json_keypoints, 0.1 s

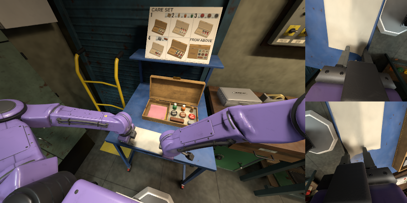R 360 0 841, 26 -1 -97, 97 0 26, 40. L 362 220 841, 14 0 -99, -99 1 -14, 40. Base. Camera 129 23 1412, 70 20 -69, 27 -96 0
{"right": {"points": [328.6, 0.9, 956.8, 330.9, 0.5, 833.1, 388.6, 0.2, 848.6]}, "left": {"points": [345.4, 221.0, 959.7, 332.4, 220.6, 836.7, 391.7, 220.2, 845.0]}, "base": [0.0, 0.0, 0.000]}

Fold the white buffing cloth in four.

{"right": {"points": [328.5, 0.8, 961.6, 331.0, 0.6, 838.0, 388.7, 0.3, 853.6]}, "left": {"points": [345.7, 221.0, 964.6, 331.3, 220.8, 841.4, 393.1, 220.3, 850.0]}, "base": [0.1, 0.0, 0.000]}
